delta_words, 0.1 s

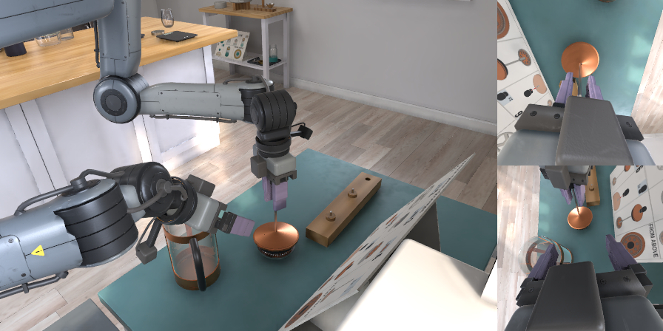R -68 422 507, 43 71 57, 80 0 -60, 94. L 30 490 639, 0 100 0, -46 0 89, 28. Base. Camera 636, -3 53 85, 100 6 0

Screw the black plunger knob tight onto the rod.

R right 0 L right 0 tipaway 0 open 15 B500500500
